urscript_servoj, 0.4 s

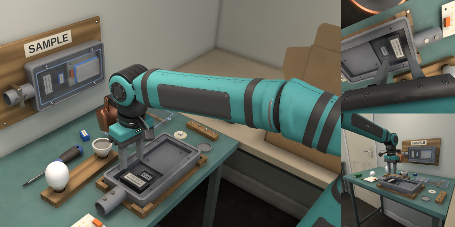R joints -23 -18 123 1 75 7, 430 159 101, 0 1 -100, -28 96 1, 45. Camera -264 468 751, 71 -43 -55, -49 -87 5
servoj([-0.3999, -0.3152, 2.1411, 0.0105, 1.3131, 0.1171])
rq_move(150)

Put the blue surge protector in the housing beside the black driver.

servoj([-0.3300, -0.1325, 1.9642, 0.0535, 1.2380, 0.8902])
